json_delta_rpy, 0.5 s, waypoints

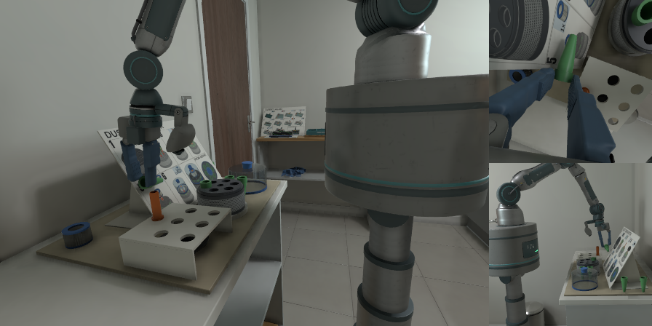R 451 425 1013, 16 2 -99, -91 -39 -15, 28. Base. Camera -93 702 1177, 63 -74 -23, -77 -64 -6

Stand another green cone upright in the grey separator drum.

{"arm": {"position": {"x": -8.1, "y": -93.9, "z": 10.3}, "rotation": {"roll": 19.9, "pitch": -3.1, "yaw": -1.2}, "grip": 0.28}, "base": {"forward": -0.1, "left": 0.0, "turn_left": 0.0}}
